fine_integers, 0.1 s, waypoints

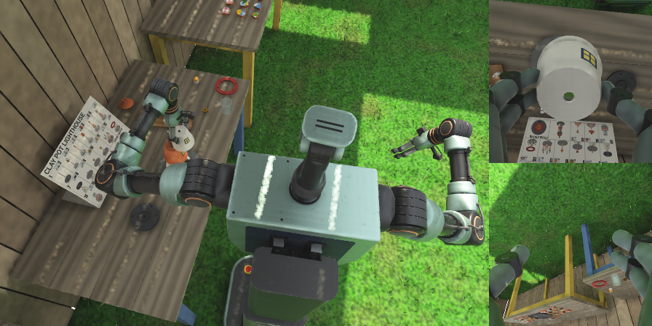R 515 -422 353, 28 28 -92, -70 71 1, 84, tips 0 -51 145, 12 50 147, -12 49 146. L 418 435 389, 0 -5 -100, -100 5 0, 56, tips 0 36 145, 12 -37 146, -12 -37 146. Base. Camera -274 84 1444, 49 7 -87, 15 -99 0
51456,-42171,35288,-10492,25544,2243,8375,0,-5132,14518,1152,4962,14659,-1151,4945,14644,41769,43523,38924,21387,-22500,611,5623,0,3630,14494,1152,-3709,14643,-1151,-3698,14640,0,0,0

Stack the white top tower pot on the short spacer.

51469,-42175,35197,-10460,25563,2233,8381,0,-5170,14510,1152,4981,14648,-1152,5033,14639,44906,47689,41888,24652,-19136,478,4161,0,1162,13807,1151,-1738,14245,-1152,-1631,14239,-10,0,-11
